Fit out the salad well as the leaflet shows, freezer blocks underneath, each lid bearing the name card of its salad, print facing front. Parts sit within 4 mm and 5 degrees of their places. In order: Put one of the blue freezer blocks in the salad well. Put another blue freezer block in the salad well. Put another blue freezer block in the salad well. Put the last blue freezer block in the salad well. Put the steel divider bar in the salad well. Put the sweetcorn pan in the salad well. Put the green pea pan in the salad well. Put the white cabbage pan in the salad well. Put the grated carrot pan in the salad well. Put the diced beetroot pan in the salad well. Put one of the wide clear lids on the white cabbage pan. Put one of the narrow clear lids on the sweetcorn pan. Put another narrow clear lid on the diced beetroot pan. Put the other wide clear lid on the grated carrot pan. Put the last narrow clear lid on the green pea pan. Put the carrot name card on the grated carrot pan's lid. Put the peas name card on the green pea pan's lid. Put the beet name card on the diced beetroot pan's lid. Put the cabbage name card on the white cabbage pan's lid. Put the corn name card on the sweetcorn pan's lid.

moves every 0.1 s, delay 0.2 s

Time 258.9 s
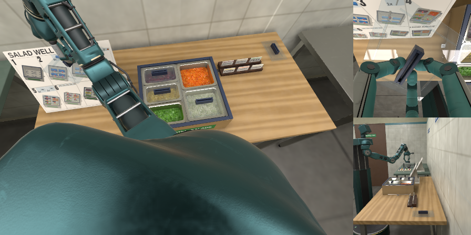C566 R413600357497600501591503460014t500479652i511506649m489506649e458590312

R552501526500513500500
R553500524500513500500
R554500522501513500500
R555501519501513500500
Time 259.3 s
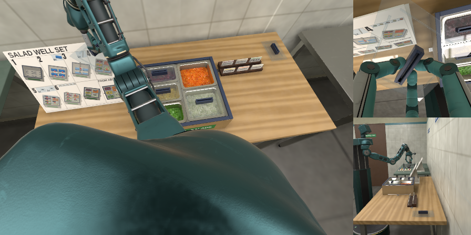C566 R433600369497600502582503443014t500479652i511506649m489506649e470592319

R556501516500513500500
R556500514500514500500
R556500512501514500500
R557501510501514500500
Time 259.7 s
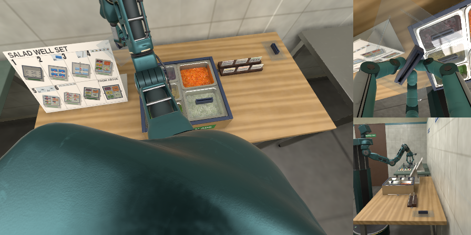C566 R456601377497600503570504429014t500479652i511506649m489506649e482595323

R558502507500513500500
R558504504500514500500
R558506501500514500500
R557509499500514500500
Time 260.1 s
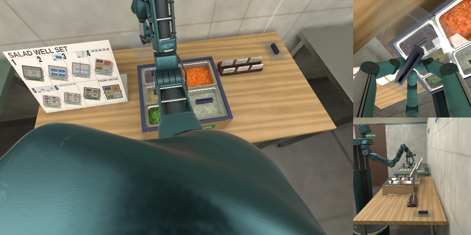C566 R479601381497600504555505417014t500479652i511506649m489506649e496597325

R556512497501514500500
R554517494501514499500
R551524492500513499500
R545532490500512500500
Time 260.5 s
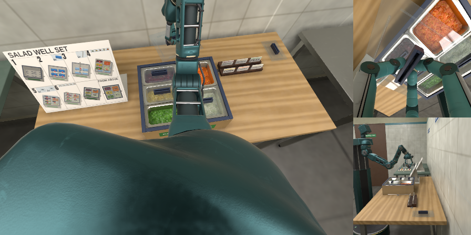C566 R502605381497600505538506408014t500479652i511506649m489506649e509601323

R535542490500510500500
R524548492500508500500
R512550494500505499500
R504546496
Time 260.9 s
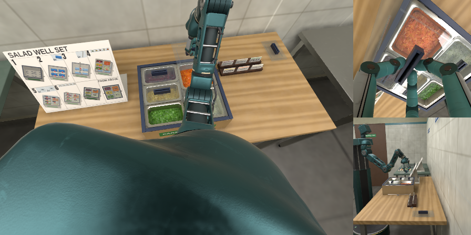C566 R521617377498600506521506402014t500479652i511506649m489506649e518612315

R500536497501501500500
R500524498501501500500
R500512499
hold
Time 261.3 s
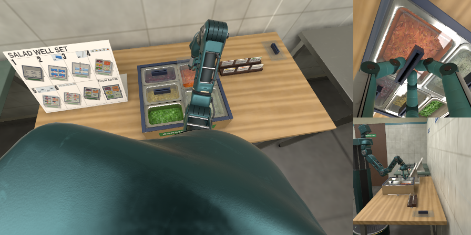C566 R524636376499600506516506402014t500479652i511506649m489506649e518622305

hold
R500499500
hold
R501502499499500499500
R501504499498500498500
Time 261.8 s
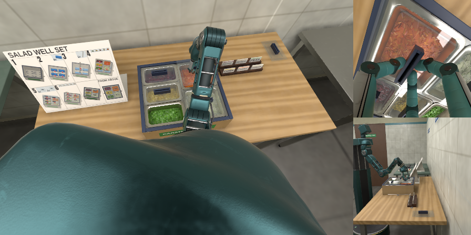C566 R524639375499600506516506401014t500479652i511506649m489506649e517624304

R501506499497500498500
R501506499497500498500
R501506499
R501506499
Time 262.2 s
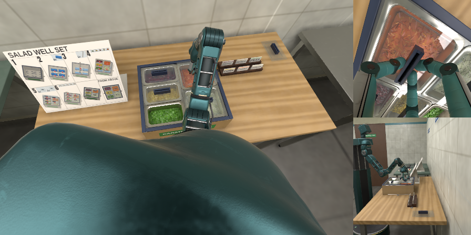C566 R525641375502600503516503401014t500479652i511506649m489506649e517624304

R501506500
R500505500501500501500
R500504500
R499503500
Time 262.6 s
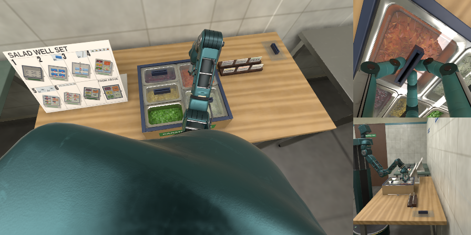C566 R525644375502600503516502401014t500479652i511506649m489506649e516624303

R498503501500500501500
R497503502501500502500
R498502502502500502500
R499501500502500503500
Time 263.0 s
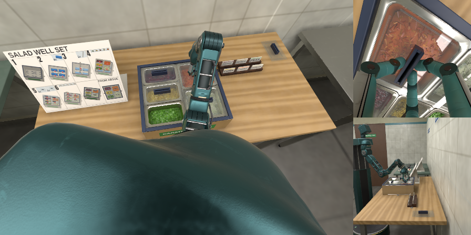C566 R524645375501600504516503401014t500479652i511506649m489506649e516625303

R500500499i494496496m506496496
R501501499
hold
Ri495496497m506496496
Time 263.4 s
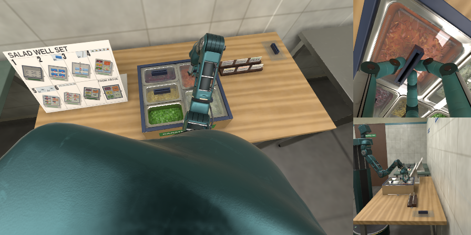C566 R524645376498600506516506401014t500479652i511506649m489506649e517626301

R500500499500500500500
Ri495496497m505495496
Ri495496497m505495496
Rt500510496i496497498m504497498
Rt500503499i499499500m501499500
Rt500499500i501500500m499500500
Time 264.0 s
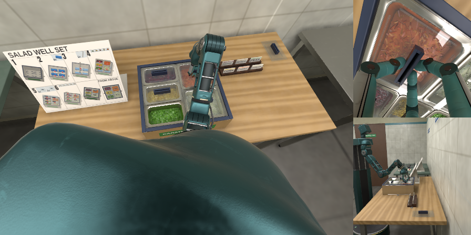C566 R524645375498600506516506401015t500478652i511506649m489506649e517626301

R500501500t500499500i501501500
Rt500498500i502501500m498501500
Rt500498500i502501500m498501500
R500500501t500496499i507504501m493504501
Ri509505502m490506502
Rt500498500i508505503m491505503
Ri506503502
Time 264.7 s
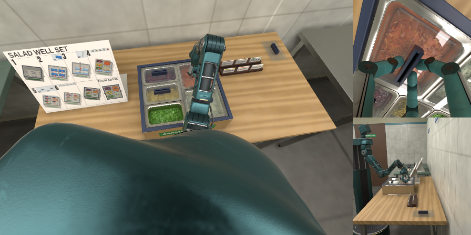C566 R524645375498600506516506401021t500474653i514508649m486508649e517626301

R500498500i504502502
R500492500i504502502m498501501
R503484500
R513477503501497500500i501501500
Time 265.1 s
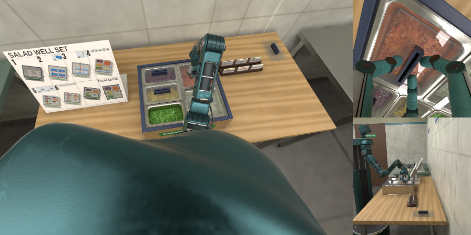C566 R524645375498600506516506401035t500472653i522512652m478513652e517626301

R525475505501495499500
R537480507501493499500
R544488507502492498500
R545492506502492498500
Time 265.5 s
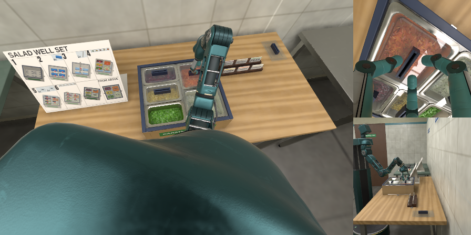C566 R529637377498600507519507402038t500472653i524514653m477513652e521622305

R539494503502493499500
R528495501501495499500
R519497500501496499500
R509498500
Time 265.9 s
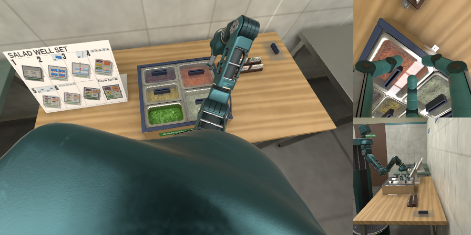C566 R546633379499600509530509405038t500472653i524514652m477513652e531616308

hold
R500500500
hold
B499500499
B497500490
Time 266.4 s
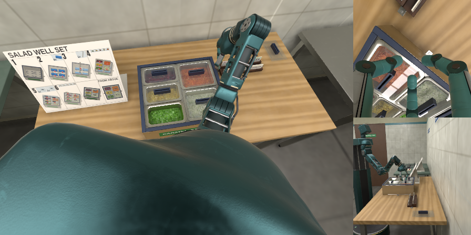C566 R551632379500600510533509406038t500472653i524514652m477513652e534614308

B492500473
R501500499 B487501455
R502499497 B482501445
B480501442
